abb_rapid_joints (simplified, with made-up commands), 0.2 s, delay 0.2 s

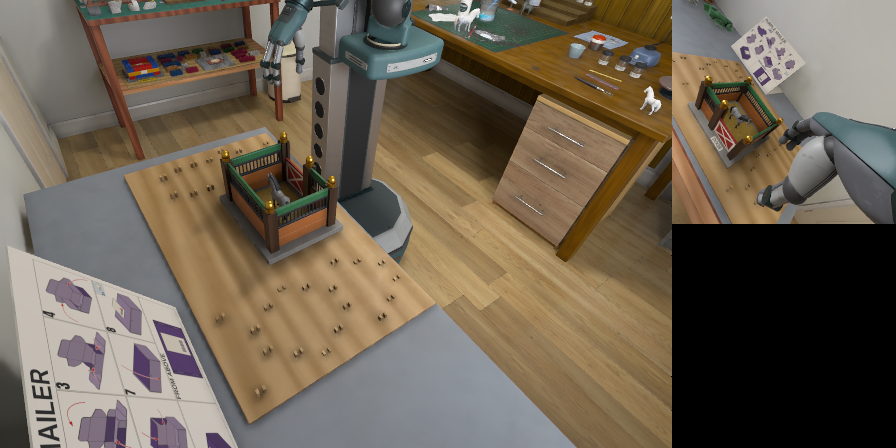R joints 71 3 124 16 1, 232 -443 260, 1 -1 -100, 32 -95 1, 70, tips 15 4 125, 24 89 125, 7 89 125. Torso joints 607. Base. Camera 1011 -861 653, -56 43 -70, 56 83 6
MoveAbsJ [70.6,2.7,123.9,15.9,0.6], v10, fine, tool0;
g_MoveTo 70.1;
Set_thumb [14.8,4.1,124.6];
Set_index [24.3,88.9,125.4];
Set_middle [6.8,89.3,125.1];
Set_torso [607.5];
Set_base [0.0,0.0,0.0];

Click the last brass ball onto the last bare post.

MoveAbsJ [70.6,1.7,124.6,16.6,0.5], v20, fine, tool0;
g_MoveTo 69.9;
Set_thumb [15.0,4.7,124.6];
Set_index [24.2,89.2,125.4];
Set_middle [6.8,88.6,125.9];
